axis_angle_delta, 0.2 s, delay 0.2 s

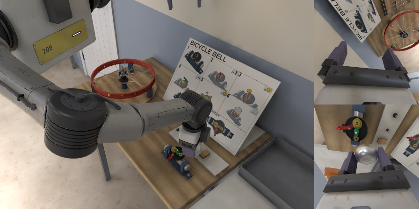R 546 15 937, 4 9 -100, -1 100 9, 56. L 334 377 1239, 15 -7 -99, -92 -37 -12, 94. Base. Camera 695 -477 1539, -38 66 -65, 87 49 -1

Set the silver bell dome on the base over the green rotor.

right position: -3.3 -0.8 -0.3; rotation: -0.11 -0.02 0.99 42.0; gripper: 5.1
left position: 0.0 0.0 0.0
